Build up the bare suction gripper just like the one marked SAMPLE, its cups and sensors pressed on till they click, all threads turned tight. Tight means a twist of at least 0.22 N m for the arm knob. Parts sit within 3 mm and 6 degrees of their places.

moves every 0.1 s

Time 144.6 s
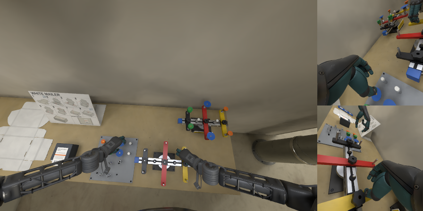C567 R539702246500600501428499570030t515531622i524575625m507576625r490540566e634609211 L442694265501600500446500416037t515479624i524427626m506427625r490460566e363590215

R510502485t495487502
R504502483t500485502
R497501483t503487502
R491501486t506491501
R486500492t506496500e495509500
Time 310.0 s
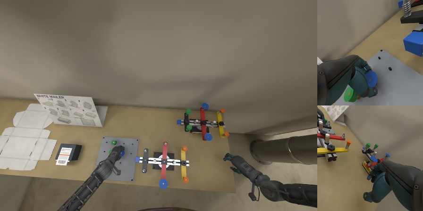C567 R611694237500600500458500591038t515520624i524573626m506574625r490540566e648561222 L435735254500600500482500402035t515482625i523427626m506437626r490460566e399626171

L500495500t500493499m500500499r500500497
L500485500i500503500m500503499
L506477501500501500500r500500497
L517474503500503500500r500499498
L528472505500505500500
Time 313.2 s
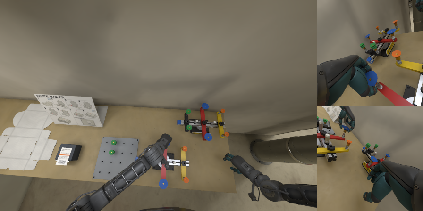C567 R611694237500600500458500591038t515520624i524573626m506574625r490540566e648561222 L518697268501600500442501418031t516479624i524430625m507437625r490458559e428645196

L500506501498500501500
L499508501
L500509500
L500509500t500495499i500501500
L500506500t500498500m500501500
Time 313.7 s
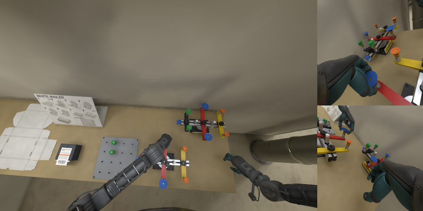C567 R611694236500600500458500591038t515520624i524573626m506574625r490540566e648561222 L518701269500600498442498418031t516479624i524430625m507437625r490458559e429645197

Lt500501500i500499500m500499500
Lt500505500i500497500m500496500
Lt500506500i500494500m500494500
Lt500516500i500483500m500477500r500501503
Li500487500r500501505
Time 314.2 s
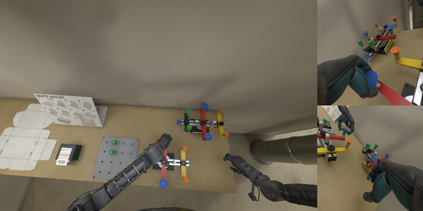C567 R611694237500600500458500591038t515520624i524573626m506574625r490540566e648561222 L518702269501600498442499418039t516483624i524425625m507433625r490458559e429645197

Lt499508500
Li500498500r500501504
hold
Lt500499500
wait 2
L500489500e496499503
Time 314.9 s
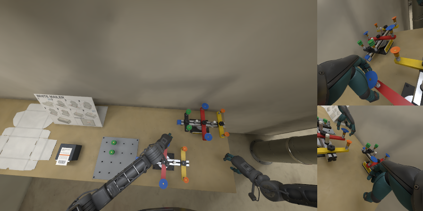C567 R611694237500600500458500591038t515520624i524573626m506574625r490540566e648561222 L518702269501600498442499418065t515493625i524413625m507413625r490460566e429645197

L501479501
L507482509501500500500
L513491517
L515497520502500500500
L512501517
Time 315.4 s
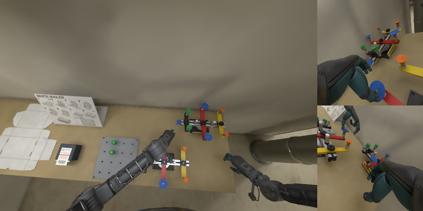C567 R611695237500600500458500591038t515520624i524573626m506574625r490540566e648561221 L522695274501600500442500418065t515493625i524413625m507413625r490460566e433646202

L507506509
L502509503
L498511499
L496514497
L496514496t500497500
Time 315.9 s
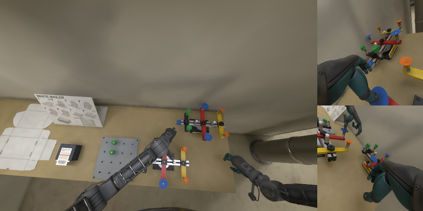C567 R611695237500600500458500591038t515520624i524573626m506574625r490540566e648561221 L524697277501600500442500418068t515497624i524414625m507413625r490460566e435646204

L496513496t500495500
hold
Lt501494501
L496511497t501494501
L497507497t501494501
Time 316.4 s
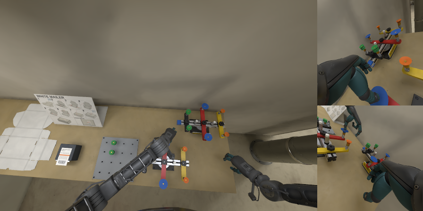C567 R611695237500600500458500591038t515520624i524573626m506574625r490540566e648561221 L524697277500600498442498418067t515495624i524414625m507413625r490460566e436646205

L498503498t501493501
L499499499
L500496500t501495501
L500496500
Lt500502500
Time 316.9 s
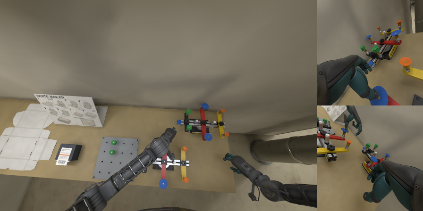C567 R611694237500600500458500591038t515520624i524573626m506574625r490540566e648561222 L524696277500600500442500418060t515489625i524414625m507413625r490460566e435646204

L499504500t500504499
L499508500
L498511499
L497513498t500501500
L497513497
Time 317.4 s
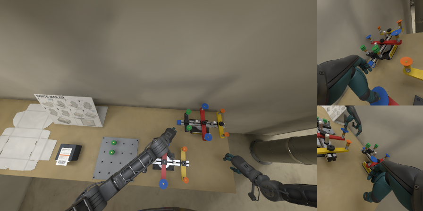C567 R611695237500600500458500591038t515520624i524573626m506574625r490540566e648561221 L524697277501600500442500418066t515494624i524414625m507413625r490460566e435646204

L496513496
Lt500499501
hold
L496511496t500491501i500506500m500506500
L496501497t500487500i500512500m500512500
L493490497t500495500i500502500m500501500
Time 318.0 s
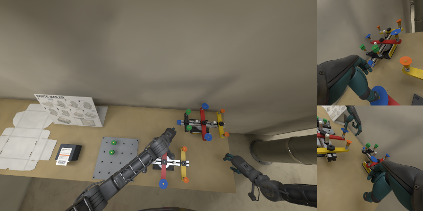C567 R611695237500600500458500591038t515520624i524573626m506574625r490540566e648561221 L523697277500600498442498418056t515490624i524419625m507419625r490460566e436646204

L479484497503497499500t500482498i499507499m500506499r500500498
L463484494502494499500t502469492i498515497m499514496r500500497
L451495489500493500500t500498500i500505500m500505500r500500501
L448502489500493500500t500502501i500500501m500501501r500500502e460489478
L448507490500493500500t499516504i501494502e460486478
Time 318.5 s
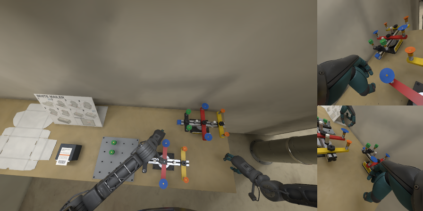C567 R611694237500600500458500591038t515520624i524573626m506574625r490540566e648561222 L504692273501600500450500413031t516474623i523428625m506427624r490460566e420643195

L447508490500492500500e463483477
L448510490500492500500e465481477
L449512490500493501500
L450515490500493501500
L450518490500493500500
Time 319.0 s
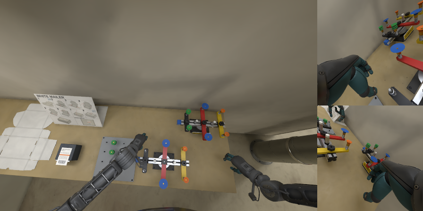C567 R611694237500600500458500591038t515520624i524573626m506574625r490540566e648561222 L477698268500600500462500407040t515481624i524425626m506426625r490460566e402633183

L450519490500493500500
L450519491500492500500
L451520491500492500500
L451520490500493500500
L450519490500493501500
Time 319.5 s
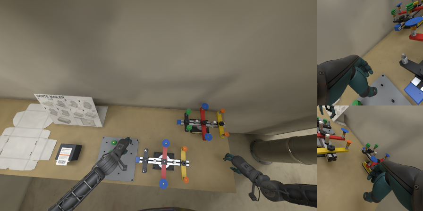C567 R611694237500600500458500591038t515520624i524573626m506574625r490540566e648561222 L450708263501600500475500403040t515481624i524425626m506426625r490460566e391622175

L450519490500493501500e488483490
L451519490500493500500e490485491
L451519490500493500500e493488491
L452519490500493500500e497491492
L456518492500493501500e499494494
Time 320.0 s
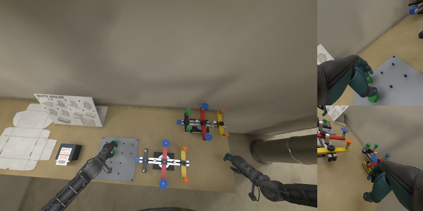C567 R611694236500600500458500591038t515520624i524573626m506574625r490540566e648560222 L424718258501600500488500401040t515481624i524425626m506426625r490460566e387614170

L469517494500495501500
L483516496
L493510499500499500500
hold
hold
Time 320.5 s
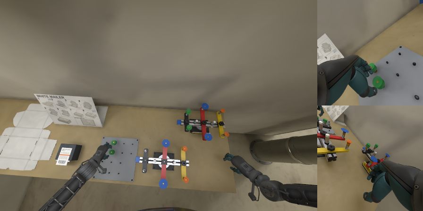C567 R611695237500600500458500591038t515520624i524573626m506574625r490540566e648561221 L415725256501600500493500400040t515481624i524425626m506426625r490460566e388615170

hold
hold
L505507499500500501500
L509514498
L509515498
L503511499
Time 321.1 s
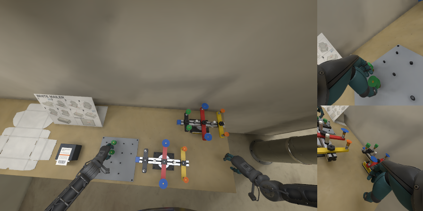C567 R611695237500600500458500591038t515520624i524573626m506574625r490540566e648561221 L418729256500600500493500400040t515481624i524425626m506426625r490460566e391619170

L500506500
L500502500
hold
Lt500494500i500506500m500504500
hold
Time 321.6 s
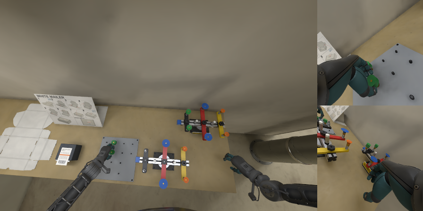C567 R611695237500600500458500591038t515520624i524573626m506574625r490540566e648561221 L418731256500600500493500400039t515480624i524426626m506426625r490460566e392620170

Lt500494500i500506500m500504500
Lt500495500i500506500m500504501
Lt500501500i500504500m500504501
Lt500501500i500501500m500505500
Lt500495499i500503499m500501499
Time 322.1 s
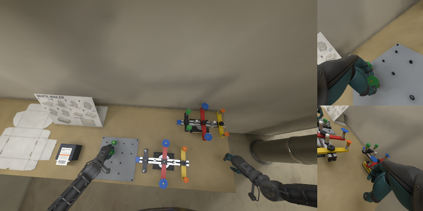C567 R611695237500600500458500591038t515520624i524573626m506574625r490540566e648561221 L418730256500600500493500400030t515478625i524433626m506433626r490460566e392620170

Lt501489498i499504499m500501499r500500498
Lt501486497i499506498m500502498r500500497
Lm500504498
L500498500i499507498m500505498r500500497
L500489500r500500497
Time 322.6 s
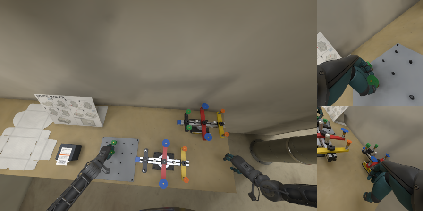C567 R611695237500600500458500591038t515520624i524573626m506574625r490540566e648561221 L418730256500600500493500400027t515474624i524433625m506432625r490460562e392620170

L502480499
L513477494500503500500r500500497
L527477488500506500500t502488497i499508498m500506498
L537476484500509500500r500499497
L542475482500511500500
